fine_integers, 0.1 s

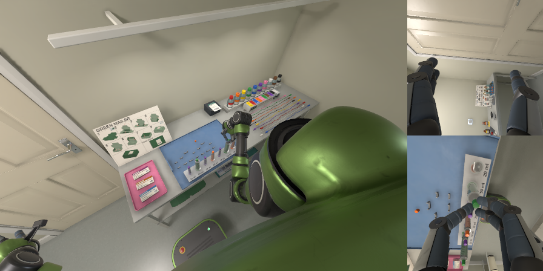R 456 -471 175, -8 -4 -100, -96 -26 9, 2, tips 0 -10 144, 12 11 146, -12 6 144. L 467 482 388, 83 56 0, 0 0 -100, 126, tips 0 75 145, 12 -74 147, -12 -74 147. Base. Head -33 52. Camera 96 -42 899, 52 -34 -78, -55 -84 0
45569,-47091,17528,24376,-18557,-628,226,0,-1042,14427,1152,1145,14605,-1151,644,14431,46701,48213,38840,-14336,7617,-7620,12610,0,7517,14544,1152,-7408,14654,-1151,-7408,14654,0,0,0,-5789,9007

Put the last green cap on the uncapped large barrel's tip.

45665,-47146,17054,24206,-18446,-568,0,0,-584,14255,1152,300,14250,-1151,700,14420,46697,48214,38841,-14348,7612,-7627,12610,0,7519,14542,1151,-7410,14652,-1152,-7410,14652,-3,3,1,-5786,9007
